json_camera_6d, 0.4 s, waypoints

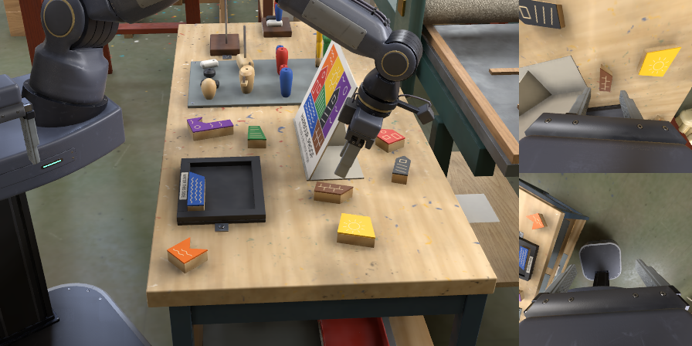R -373 -7 956, 0 84 55, -79 33 -51, 110. L 153 -22 1236, -32 75 58, -25 52 -82, 53. Base. Camera 743, 0 -84 -55
{"right": {"position": [-0.373, -0.007, 0.956], "rotation": [0.608, 0.434, -0.665, -0.794, 0.333, -0.509], "gripper": 0.110}, "left": {"position": [0.153, -0.022, 1.236], "rotation": [0.915, 0.403, -0.021, -0.249, 0.523, -0.815], "gripper": 0.053}, "base": [0.000, 0.000, 0.000]}

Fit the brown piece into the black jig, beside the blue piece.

{"right": {"position": [-0.373, -0.007, 0.956], "rotation": [0.608, 0.433, -0.665, -0.794, 0.334, -0.508], "gripper": 0.110}, "left": {"position": [0.136, 0.026, 1.270], "rotation": [0.918, 0.396, -0.020, -0.245, 0.525, -0.815], "gripper": 0.053}, "base": [0.000, 0.000, -0.001]}
